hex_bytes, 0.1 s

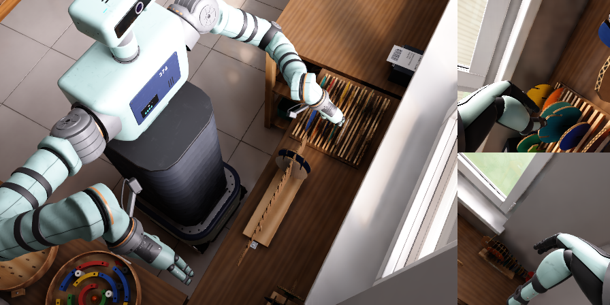R -168 812 141, 0 100 0, 82 0 -58, 81, tips 13 -10 103, 18 89 104, 3 90 105. L 245 1188 625, 18 95 25, -83 1 56, 5, tips 13 -27 105, 13 -52 105, 5 -37 62. Base. Camera 2091, -6 91 41, 100 7 0

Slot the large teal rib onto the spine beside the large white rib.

8008008008008008000008008008008008008008008008007BE7E18557E88027C6F04800800800800800800800800800800800800
